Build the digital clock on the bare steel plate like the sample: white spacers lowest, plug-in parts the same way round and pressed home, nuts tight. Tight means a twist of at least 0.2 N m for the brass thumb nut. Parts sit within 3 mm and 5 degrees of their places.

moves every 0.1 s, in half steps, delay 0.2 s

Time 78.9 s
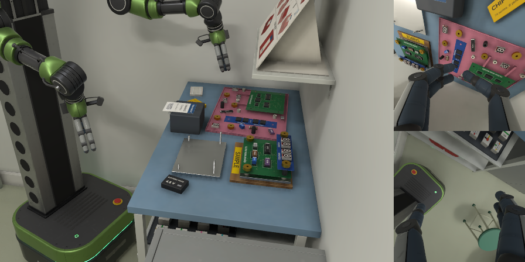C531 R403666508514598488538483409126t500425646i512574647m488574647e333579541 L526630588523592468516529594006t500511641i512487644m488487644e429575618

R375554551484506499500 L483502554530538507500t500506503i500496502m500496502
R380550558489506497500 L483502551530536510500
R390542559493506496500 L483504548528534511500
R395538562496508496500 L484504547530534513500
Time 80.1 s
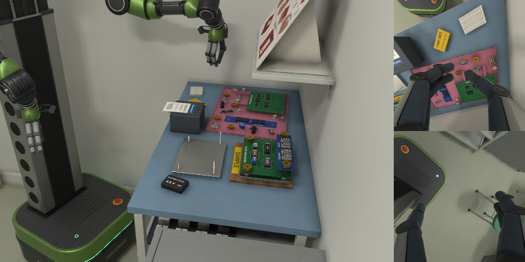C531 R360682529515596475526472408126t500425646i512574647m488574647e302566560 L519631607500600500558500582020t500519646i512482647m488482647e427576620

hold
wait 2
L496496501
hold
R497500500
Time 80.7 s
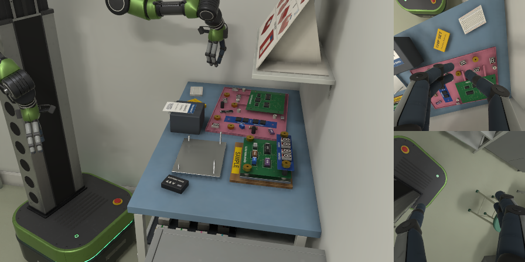C531 R360682529515596475527472408126t500425646i512574647m488574647e302566560 L519631607500600500558500582020t500519646i512482647m488482647e427576620

hold
hold
hold
B501500501
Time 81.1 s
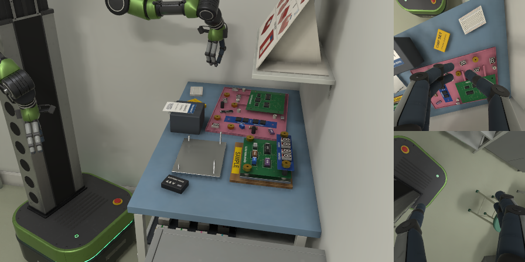C531 R360682529515596475527472408126t500425646i512574647m488574647e302566560 L519631607500600500558500582020t500519646i512482647m488482647e427576620

B506497507
B517491518
B530484532
L503502492500500500500 B541479544
B550475554
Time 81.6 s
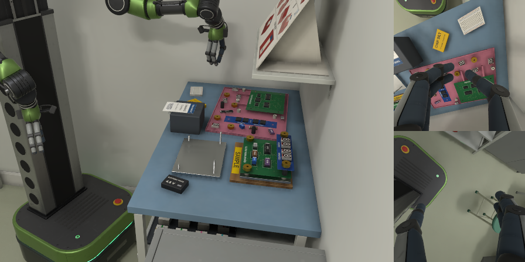C531 R366682525517595476531471409126t500425646i512574647m488574647e307566552 L521631611500600499554500584020t500519646i512482647m488482647e429576617

B556473560
B559471563
B558472562
R499498504 B554474558
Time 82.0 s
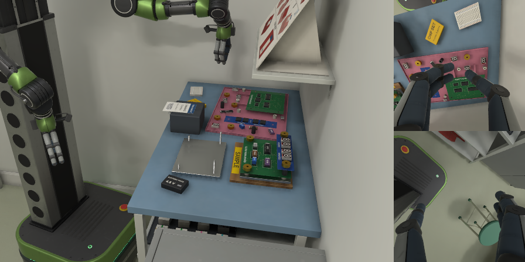C531 R392682505520596479546472415126t500425646i512574647m488574647e328566524 L531631615500600500539500592020t500519646i512482647m488482647e438576609

B547478551
B538482541
B526487529
B514492516
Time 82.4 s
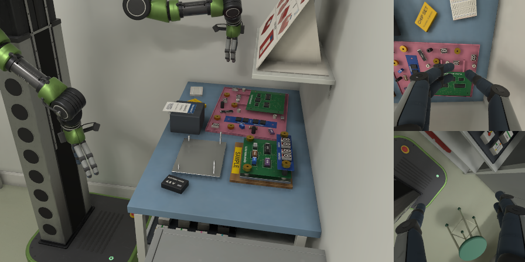C531 R415682494523596482557472422126t500425646i512574647m488574647e351566502 L538631622500600500526500597020t500519646i512482647m488482647e447576603

hold
hold
hold
hold
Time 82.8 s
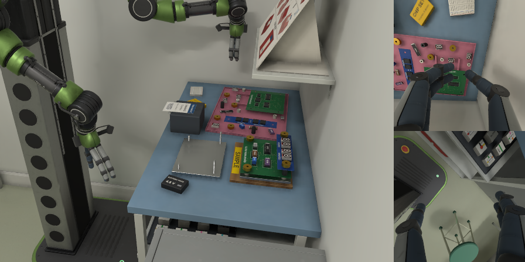C531 R422682492523596483560472425126t500425646i512574647m488574647e355566499 L539631625500600500522500598020t500519646i512482647m488482647e448576602

hold
hold
hold
hold
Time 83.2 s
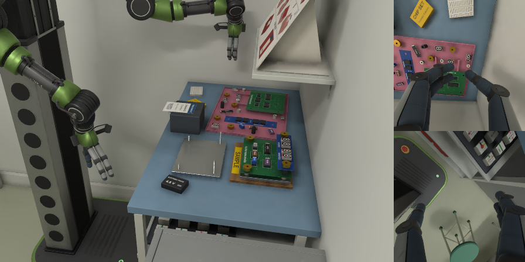C531 R421682492524596483560472425126t500425646i512574647m488574647e356566499 L538631625500600500522500598020t500519646i512482647m488482647e449576602

hold
hold
hold
hold
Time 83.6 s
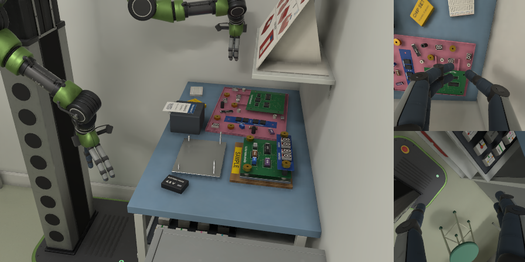C531 R422682492523596483560472425126t500425646i512574647m488574647e356566499 L539631625500600500522500598020t500519646i512482647m488482647e449576602

R499502499 L499500499
R499512499e500512500 L499510499e500512500
R497528500e500528500 L497526500e500528500
R499546501e501544499 L497546500e500544500
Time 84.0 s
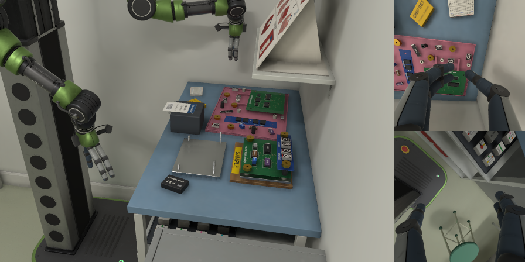C531 R422682492523596483560472425126t500425646i512574647m488574647e356566499 L539631625500600500522500598020t500519646i512482647m488482647e449576602

R499558501e504554499 L497558500e500552500
R500560500e504556499 L497560500e500554500
R500554500e500554500 L499554499e500554500
R499538499e493546501 L499538499e500550500
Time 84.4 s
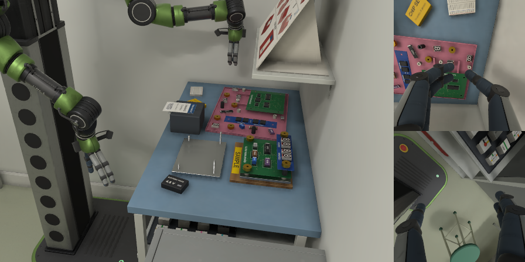C531 R421690492523596483560472425126t500425646i512574647m488574647e357575498 L538639625500600500522500598020t500519646i512482647m488482647e449584602

hold
L499504501
hold
hold
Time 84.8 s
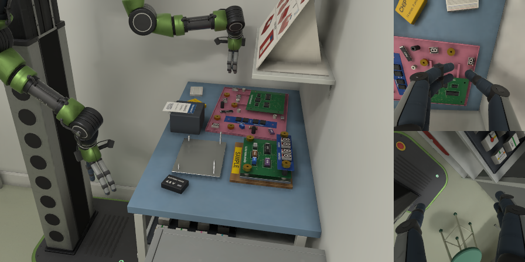C531 R421696492523596483560472425126t500425646i512574647m488574647e356580499 L539645625500600500522500598020t500519646i512482647m488482647e449590602

hold
hold
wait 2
L511518503497500503500t500501500i500499500m500499500
L530540507493500504500
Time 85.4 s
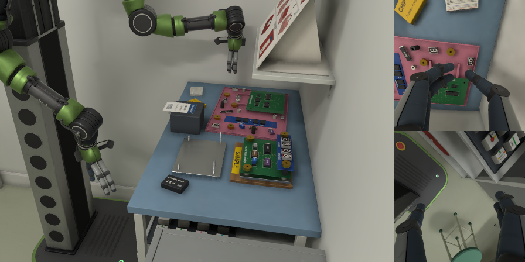C531 R421696492523596483560472425126t500425646i512574647m488574647e356580499 L539646625500600500522500598020t500519646i512482647m488482647e449590602

L554570514489500506500
L568588517486502508500
L562580517487502507500
L547560513489502506500
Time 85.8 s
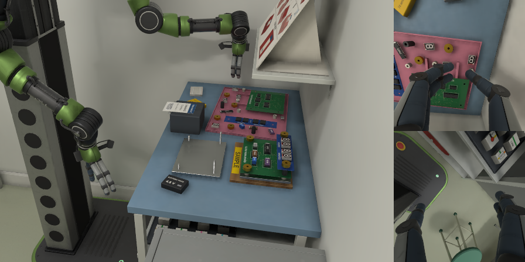C531 R421696492524596483560472425126t500425646i512574647m488574647e356580499 L546655627496600494522506597022t500520646i512481647m488481647e459586604

L521532507
R497500500 L506512503
hold
hold
